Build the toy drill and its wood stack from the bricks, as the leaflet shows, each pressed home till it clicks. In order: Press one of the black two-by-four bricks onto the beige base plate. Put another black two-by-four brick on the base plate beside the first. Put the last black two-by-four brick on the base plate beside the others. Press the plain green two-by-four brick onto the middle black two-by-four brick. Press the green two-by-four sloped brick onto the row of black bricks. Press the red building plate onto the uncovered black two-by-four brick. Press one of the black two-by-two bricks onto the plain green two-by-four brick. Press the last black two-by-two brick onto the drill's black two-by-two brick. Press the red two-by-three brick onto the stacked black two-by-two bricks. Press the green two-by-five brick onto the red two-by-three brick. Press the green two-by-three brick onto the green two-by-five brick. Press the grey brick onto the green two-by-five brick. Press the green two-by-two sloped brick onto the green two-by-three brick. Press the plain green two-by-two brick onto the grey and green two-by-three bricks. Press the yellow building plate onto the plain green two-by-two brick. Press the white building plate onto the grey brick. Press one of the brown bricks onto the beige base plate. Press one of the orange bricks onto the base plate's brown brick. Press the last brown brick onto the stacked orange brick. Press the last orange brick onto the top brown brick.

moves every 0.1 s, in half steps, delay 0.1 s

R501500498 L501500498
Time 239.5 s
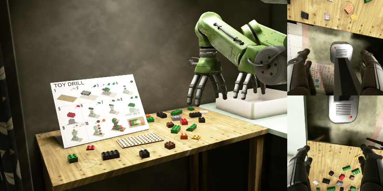C511 R610555523500600500420500441126t518426647i518574647m482574647r482426647e665516476 L556549483500600500580500560126t518574647i518426647m482426647r482574647e585515418

R501494498 L501494498
R501480498e500480500 L501480498e500480500
R501462498e500464500 L501462498e500464500
R501450498e500454500 L501450498e500458500
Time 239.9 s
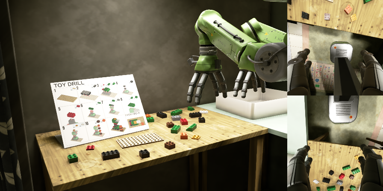C511 R610552523500600500420500441126t518426647i518574647m482574647r482426647e665515476 L556546483500600500580500560126t518574647i518426647m482426647r482574647e585513418

R501448498e499452502 L501448498e500456500
R501454498e500454500 L501452498e500456500
R501464498e500462500 L501464498e500460500
R501480498e501478498 L501480498e500476500
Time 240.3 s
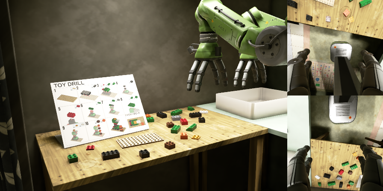C511 R610542523500600500420500441126t518426647i518574647m482574647r482426647e665505476 L556537483500600501580500560126t518574647i518426647m482426647r482574647e585503418

hold
hold
hold
hold
R501496508500494500500t500501500i500499500m500499500r500501500 L503500500500494500500t500499500i500501500m500501500r500499500
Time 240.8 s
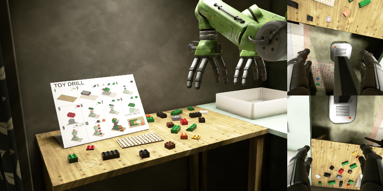C511 R610540523500600500420500441126t518426647i518574647m482574647r482426647e665502476 L556535483500600500580500560126t518574647i518426647m482426647r482574647e585500418

R502494521500488500500t500507500i500494500m500494500r500506500 L504500501500484500500t500493500i500507500m500507500r500493500
R507492542500478500500t500512500i500488500m500488500r500512500e482498519 L507502500500470500500t500488500i500512500m500512500r500488500e499500502
R511488560500468500500t500511500i500489500m500489500r500511500e474500528 L510502503500458500500t500489500i500511500m500511500r500489500e501498498
R517484579502458501500t500509499i500490499m500490499r500510499 L512504504500446500500t500491500i500511500m500511500r500489500e501504498
